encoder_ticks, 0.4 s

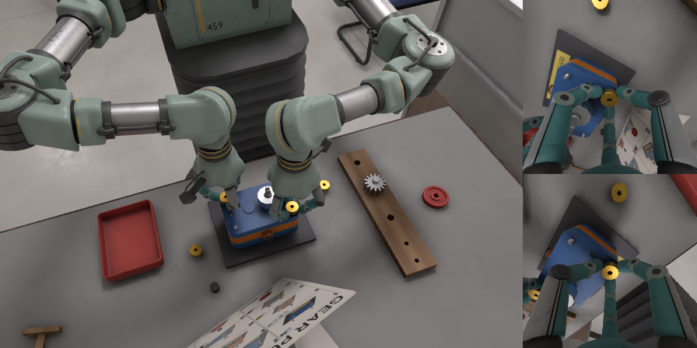R joints 95 34 -104 120 -120 93 48, 416 -125 92, 0 1 -100, -99 -17 -1, 24, tips 0 -20 145, 17 11 145, -17 10 146. L joints 80 12 -83 93 -139 117 98, 484 -4 92, 0 0 -100, 53 85 0, 24, tips 0 20 145, 17 -11 146, -17 -11 146. Torso joints 321. Base. Camera 864 -162 763, -57 15 -80, 31 95 -5
3132,2431,867,3411,683,3109,2597,24,0,-20,145,17,11,145,-17,10,146,2962,2185,1107,3101,466,3384,3167,24,0,20,145,17,-11,146,-17,-11,146,321,0,0,2048

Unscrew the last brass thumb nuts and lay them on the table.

3092,2437,919,3412,643,3166,2925,7,0,-12,142,7,4,140,-5,3,140,3002,2188,1052,3102,541,3313,2861,10,0,13,143,7,-4,141,-8,-4,141,321,0,0,2048
